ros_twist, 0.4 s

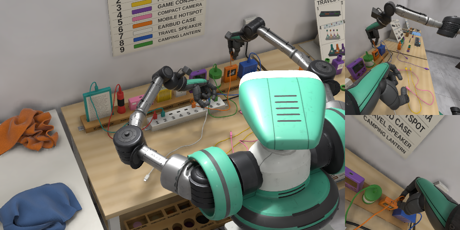R 752 -267 158, 0 0 -100, 100 0 0, 0, tips 15 37 124, 16 55 126, 6 45 63, -10 43 56, -22 41 51. L 501 -35 169, -60 -36 -71, -50 87 -1, 10, tips 17 -29 106, 17 -65 108, 7 -43 74, -10 -40 66, -22 -39 60. Base. Camera -654 649 1324, 67 -31 -67, -41 -91 1

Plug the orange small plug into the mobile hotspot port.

right_twist: {linear: {x: 0.001, y: 0.002, z: -0.007}, angular: {x: 0.00, y: -0.07, z: 0.00}}
right_gripper: {position: 0.000}
right_thumb: {thumb_x: 0.000, thumb_y: 0.000, thumb_z: 0.000}
right_index: {index_x: 0.000, index_y: 0.000, index_z: 0.000}
right_middle: {middle_x: 0.000, middle_y: 0.000, middle_z: 0.000}
right_ring: {ring_x: 0.000, ring_y: 0.000, ring_z: 0.000}
right_little: {little_x: 0.000, little_y: 0.000, little_z: 0.000}
left_twist: {linear: {x: 0.000, y: 0.000, z: 0.000}, angular: {x: 0.00, y: 0.00, z: 0.00}}
left_gripper: {position: 0.010}
left_thumb: {thumb_x: 0.000, thumb_y: 0.000, thumb_z: 0.000}
left_index: {index_x: 0.000, index_y: 0.000, index_z: 0.000}
left_middle: {middle_x: 0.000, middle_y: 0.000, middle_z: 0.000}
left_ring: {ring_x: 0.000, ring_y: 0.000, ring_z: 0.000}
left_little: {little_x: 0.000, little_y: 0.000, little_z: 0.000}
cmd_vel: {linear: {x: 0.000, y: 0.000}, angular: {z: 0.000}}
